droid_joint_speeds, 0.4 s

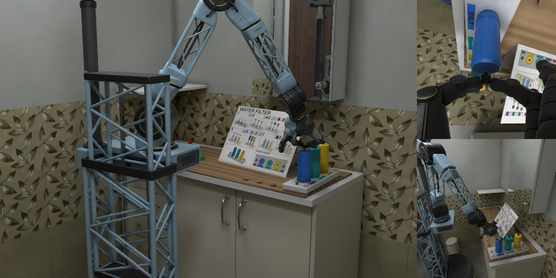R joints 69 23 16 127 -108 -29 -35, 524 -395 1047, 64 6 -77, -9 100 0, 11, tips 0 -19 158, 30 94 176, 0 15 159, -30 95 176. Torso joints 545. Base. Camera -1356 -1179 1493, 81 54 -20, 56 -83 0

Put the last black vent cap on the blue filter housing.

[0.01, 0.04, 0.01, 0.01, 0.06, 0.03, -0.09, 1.00, 0.000, 0.000, 0.000, 0.000, 0.000, 0.000, 0.000, 0.000, 0.000, 0.000, 0.000, 0.000, 0.000, 0.000, 0.000, 0.000]
